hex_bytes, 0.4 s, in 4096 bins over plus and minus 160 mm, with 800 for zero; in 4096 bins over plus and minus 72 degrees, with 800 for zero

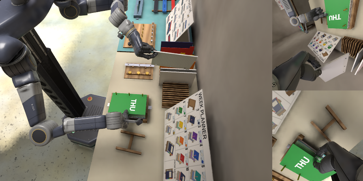R -93 865 416, 9 47 88, -5 88 -47, 6, tips 15 35 124, 24 56 126, 8 56 125, -10 43 56, -22 42 51. L 62 606 612, 93 36 -6, 17 -30 94, 0, tips 15 -40 124, 22 -54 125, 6 -54 125, -10 -43 56, -22 -42 51. Base. Camera 956, -4 84 55, 100 5 0

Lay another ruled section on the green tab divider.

80B89D6F07847FF805B447FE7918007FF8887F77F188B7FF8027EE8487FD7ED8328397486607B6759955FFF800800800800800800800800800800800800800800800800800800
